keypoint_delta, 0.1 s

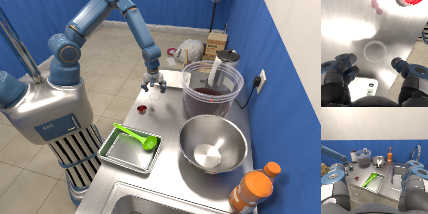R -484 224 347, 99 7 11, 10 12 -99, 115, tips 0 -72 116, 15 70 117, -15 70 117. L -50 637 766, 2 100 0, -100 2 1, 65, tips 0 45 114, 15 -43 115, -15 -43 115. Camera 701, -2 72 70, 100 2 0

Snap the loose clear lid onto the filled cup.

R500500500 L499526501496501499505500500t500500500i500500500m500500500
